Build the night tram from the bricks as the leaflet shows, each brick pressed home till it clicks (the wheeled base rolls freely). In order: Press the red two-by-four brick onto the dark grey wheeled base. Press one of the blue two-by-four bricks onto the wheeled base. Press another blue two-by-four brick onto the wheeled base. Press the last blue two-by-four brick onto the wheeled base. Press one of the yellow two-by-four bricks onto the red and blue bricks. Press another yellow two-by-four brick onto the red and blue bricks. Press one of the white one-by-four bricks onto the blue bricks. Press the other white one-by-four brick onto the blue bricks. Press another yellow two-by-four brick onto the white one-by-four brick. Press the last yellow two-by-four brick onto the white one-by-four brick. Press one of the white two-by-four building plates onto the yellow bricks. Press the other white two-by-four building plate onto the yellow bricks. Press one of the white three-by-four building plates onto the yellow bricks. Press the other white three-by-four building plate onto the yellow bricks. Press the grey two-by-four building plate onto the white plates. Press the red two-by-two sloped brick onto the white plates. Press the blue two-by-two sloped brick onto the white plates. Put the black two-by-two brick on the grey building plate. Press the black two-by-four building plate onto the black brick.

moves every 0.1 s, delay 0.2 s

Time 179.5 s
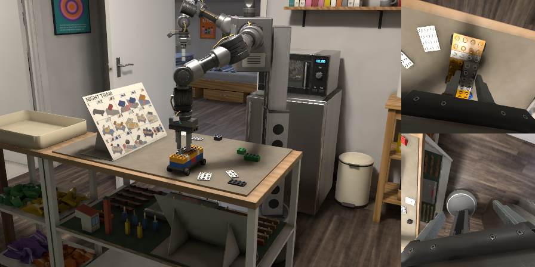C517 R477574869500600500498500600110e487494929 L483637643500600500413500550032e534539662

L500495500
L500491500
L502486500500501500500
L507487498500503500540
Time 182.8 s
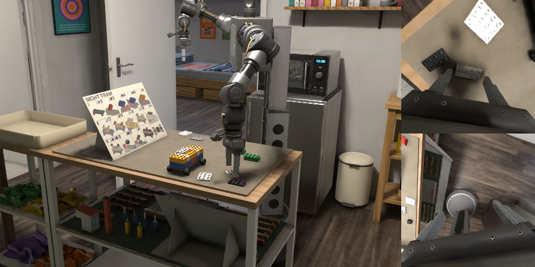C517 R477574869500600500498500600110e487494929 L531651623500600500473500596072e562537657

L500506500
L501503500
L500501500
hold
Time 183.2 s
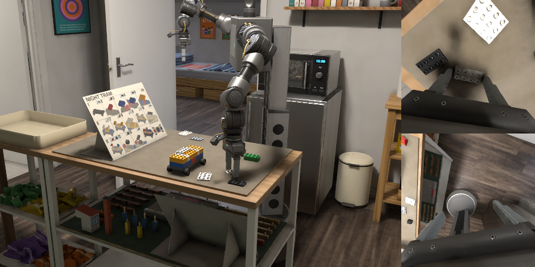C517 R477574869500600500498500600110e487494929 L531654623500600500473500596072e559539657

hold
L500500500500500500475
hold
hold
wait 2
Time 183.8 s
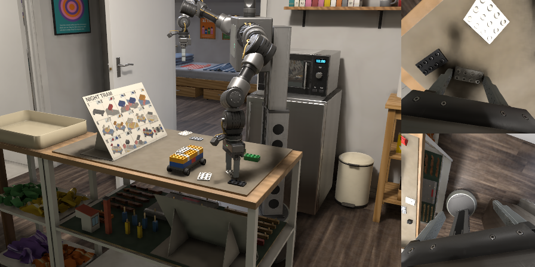C517 R477574869500600500498500600110e487494929 L531654623500600500473500596064e559539658

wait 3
L499494501
L497487502500502500500
L491475504500505500500
L484466506500509500500
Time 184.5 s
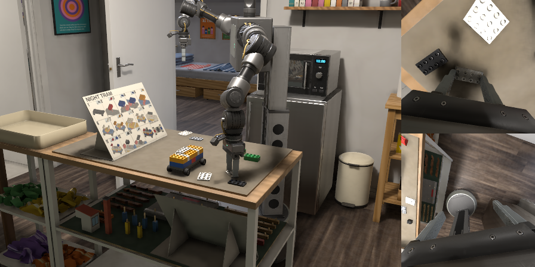C517 R477574869500600500498500600110e487494929 L531654623500600500473500596057e559539657

L474461510500515500500
L465462514500520500500
L454471518500525499500
L447482520500529499500
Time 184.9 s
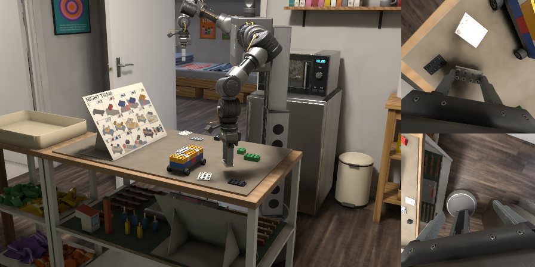C517 R477574869500600500498500600110e487494929 L525642625499600500484500599057e564535657

L446492521500530499500
L450497519500528500500
L459499516500522500500
L468500513500518500500
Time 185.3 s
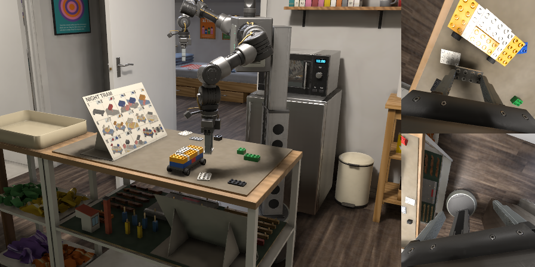C517 R477574869500600500498500600110e487494929 L506633633500600500522500597057e554536658

L478500509500512500500
L486500505500508501500
L493500503
hold
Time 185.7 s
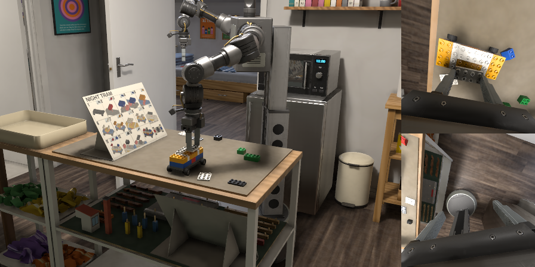C517 R477574869500600500498500600110e487494929 L492633639500600500547500588057e543538659

hold
hold
L500499500
hold
hold
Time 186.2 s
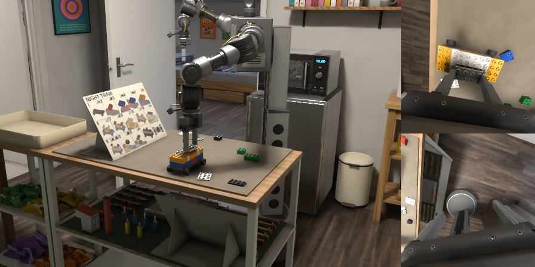C517 R477574869500600500498500600110e487494929 L490633639500600500550500587057e542538660

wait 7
L500504500
L500507500
L500507500
L500505500
hold
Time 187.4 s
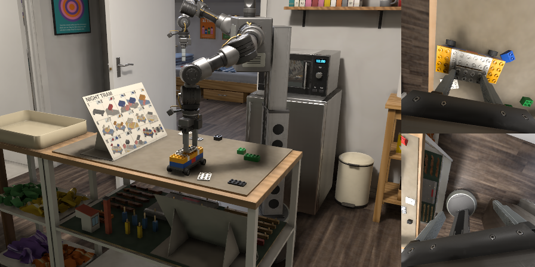C517 R477574869500600500498500600110e487494929 L490635639500600500550500587057e541538660

L499501501
L499501501
L499502501
L500505500
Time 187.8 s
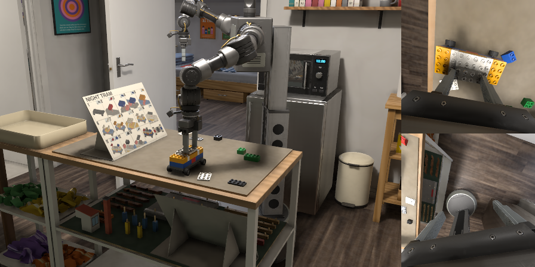C517 R477574869500600500498500600110e487494929 L490636639500600500550500587057e541539660

L500508500
L500510500
L499513500
L499513499
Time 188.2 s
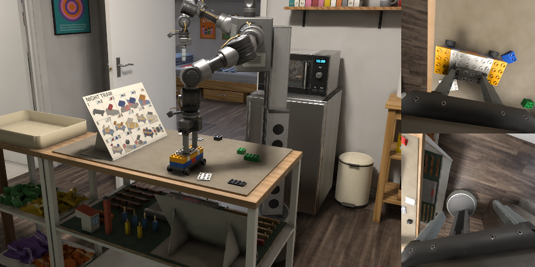C517 R478574870500600500498500600110e487494929 L490636640499600500549501587057e541539660

L499510499
L499505499
L499500499
hold
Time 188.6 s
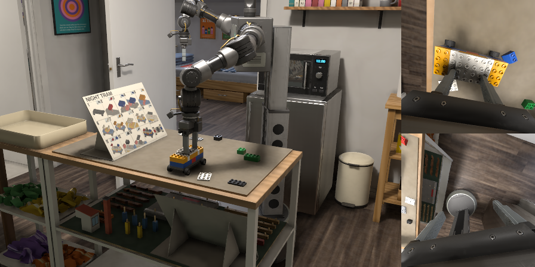C517 R478574870500600500498500600110e487494929 L490637640499600500549501587057e540540660

L500499500
hold
hold
hold
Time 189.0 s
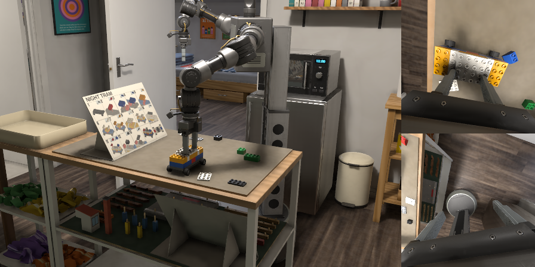C517 R477574869500600500498500600110e487494929 L490637639500600500550501587057e541539660

hold
L500499500500500500510
L500499500500500499506
hold
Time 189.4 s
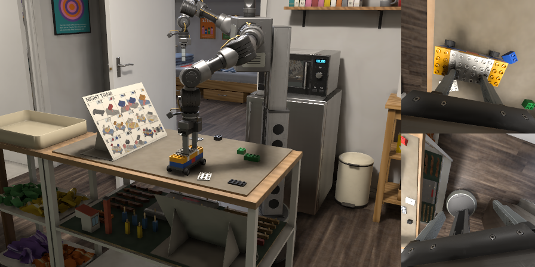C517 R477574869500600500498500600110e487494929 L490637639500600500550501587057e540539660

hold
L500499500
L500495500
L501488499
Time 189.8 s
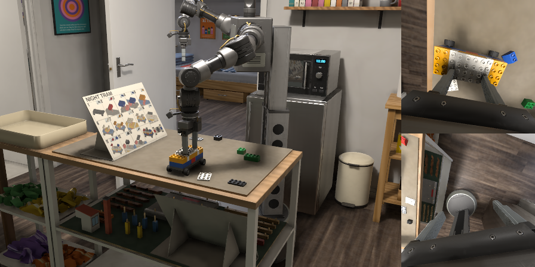C517 R477574869500600500498500600110e487494929 L490637639500600500550500587063e540540660

L503481496500498501500
L506479492500496500510
L511485484500492500500
L515496476500489500500
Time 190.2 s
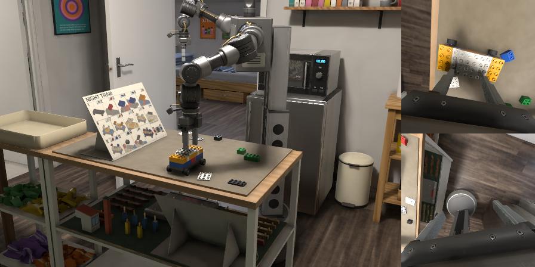C517 R477574869500600500498500600110e487494929 L491632638500600500548500588063e542538660

L520508469501485500500
L522519465500484500500
L521529467500484500500
L517533473500487500500
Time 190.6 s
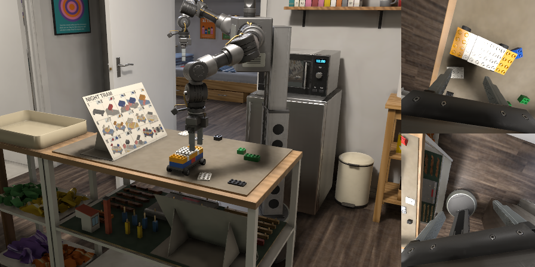C517 R477574869500600500498500600110e487494929 L497631628500600500533500595073e544538659

L513532479499490500500
L508527486499494500500
L504519494499497500500
L501511498
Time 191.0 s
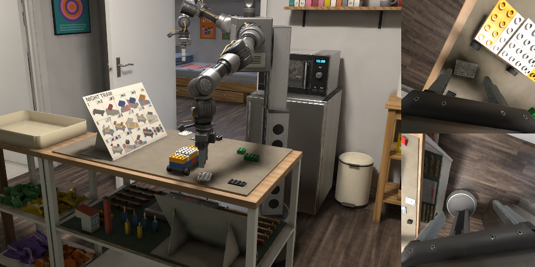C517 R477574869500600500498500600110e487494929 L504645617500600500516500599073e536547662

hold
hold
hold
hold
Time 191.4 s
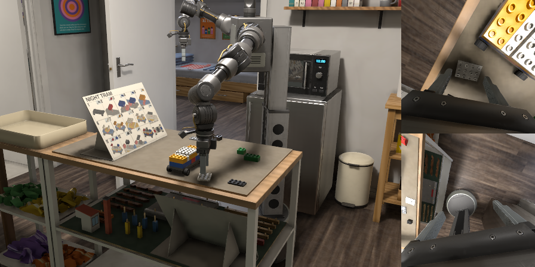C517 R477574869500600500498500600110e487494929 L504648616500600500515500599073e535549663

hold
L501503501500501500500
L501506501500502500500
L501510500500502500500
L500512500500502500500
L501512500
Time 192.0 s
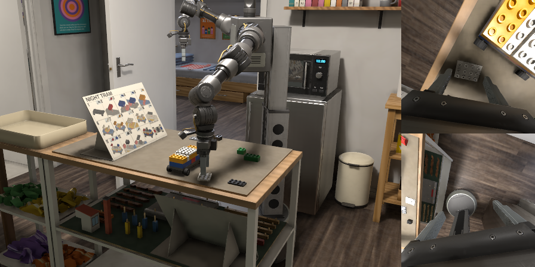C517 R477574869500600500498500600110e487494929 L504650617500600500516500599073e535550663

L500509500e496504502
L500506499
hold
L500501500
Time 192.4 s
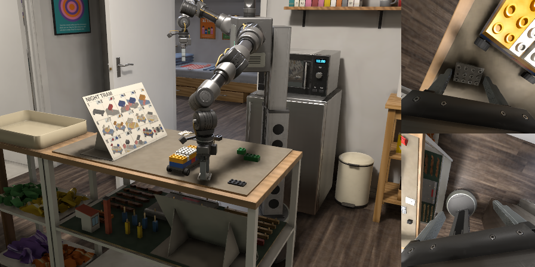C517 R477574869500600500498500600110e487494929 L504654617500600500518500598073e533553665

hold
L500500500500500500474
hold
hold
hold
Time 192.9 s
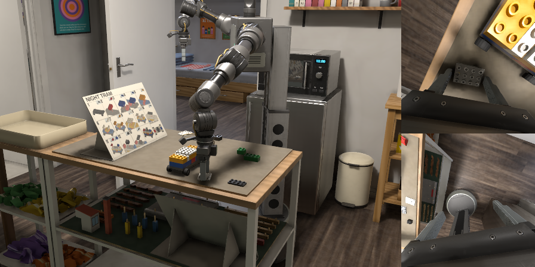C517 R477574869500600500498500600110e487494929 L504654616500600500518500598071e532553665

hold
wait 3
L500495501500499500500
L499487501500498500500
L495475502500493500500
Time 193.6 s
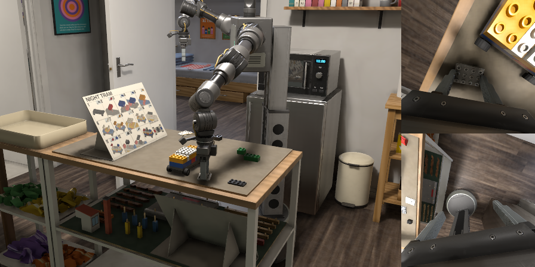C517 R477574869500600500498500600110e487494929 L504654617500600500518500598056e532553665

L492465505500488500500
L486458508500480500500
L482457510501474500500
L476466512501467500500
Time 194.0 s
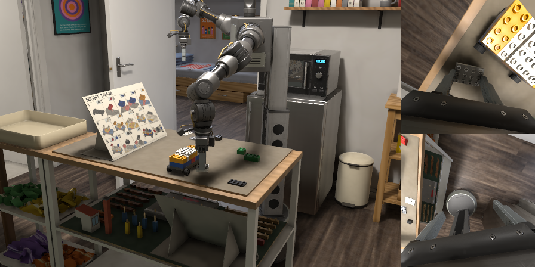C517 R477574869500600500498500600110e487494929 L502643618500600499505501600056e535547662

L473477514500461499500
L470488515500458499500
L470496514500459500500
L474500512500464500500
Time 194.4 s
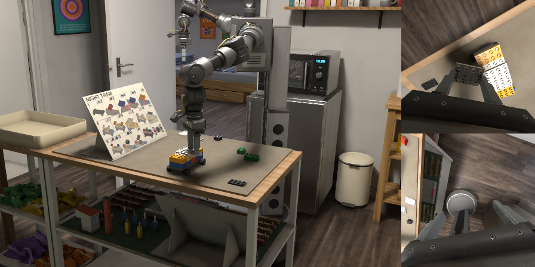C517 R477574869500600500498500600110e487494929 L492631623500600500458500591056e535541662

L478500511500469500500
L483501508500476500500
L488502506500483500500
L493504504500490500500
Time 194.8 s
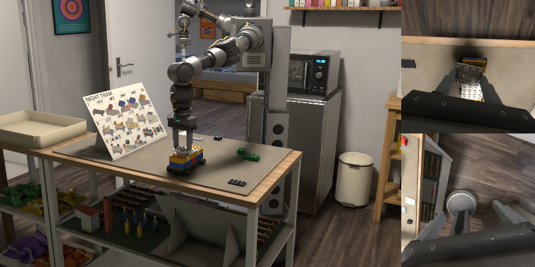C517 R477574869500600500498500600110e487494929 L482630628500600500421500561056e526542665

L497505502500495500500
L499505500
L500504500
hold
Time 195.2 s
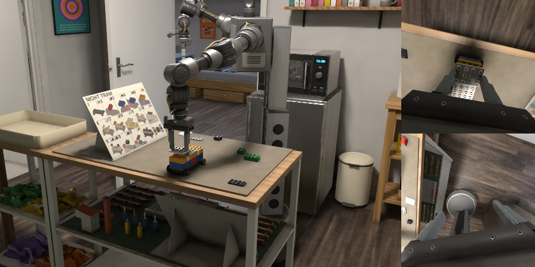C517 R477574869500600500498500600110e487494929 L479632629500600500413500550056e522544667

hold
hold
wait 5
L500503500
L500506500500499500500
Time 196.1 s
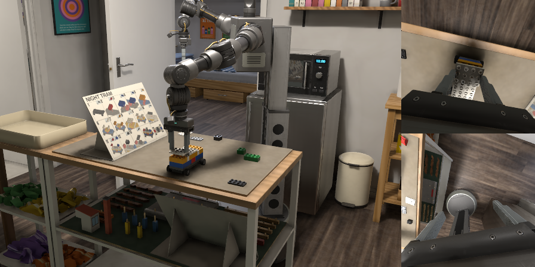C517 R477574869500600500498500600110e487494929 L479633629500600500413500550056e522545667

L500507501
L500505501
L500504501
hold
